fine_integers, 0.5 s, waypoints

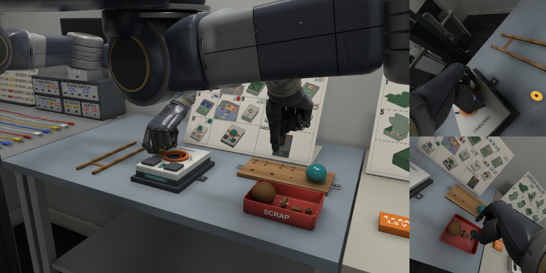R 370 -294 153, 0 0 -100, 100 0 0, 12, tips 15 28 124, 15 66 126, 6 44 74, -10 40 66, -21 39 59. L 423 39 48, 0 0 -100, 96 -29 0, 11, tips 18 -28 106, 18 -65 108, 6 -44 66, -10 -41 58, -22 -41 52. Base. Camera -270 -466 382, 83 45 -32, 48 -88 0
37012,-29408,15335,-22210,-22157,-30,1240,1508,2760,12400,1479,6628,12581,622,4371,7400,-989,4030,6587,-2101,3944,5932,42255,3889,4787,25240,18659,-13,1128,1797,-2837,10578,1780,-6544,10808,615,-4386,6609,-971,-4078,5794,-2191,-4057,5219,0,0,0

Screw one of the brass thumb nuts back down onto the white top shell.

37011,-29417,15333,-22213,-22154,-33,1223,1516,2715,12403,1463,6596,12573,575,4336,7353,-994,4022,6566,-2073,3942,5929,42551,3887,5028,15806,27167,20,1156,1790,-2831,10578,1804,-6591,10809,615,-4385,7343,-971,-4034,6526,-2094,-3896,5838,-19,1,1
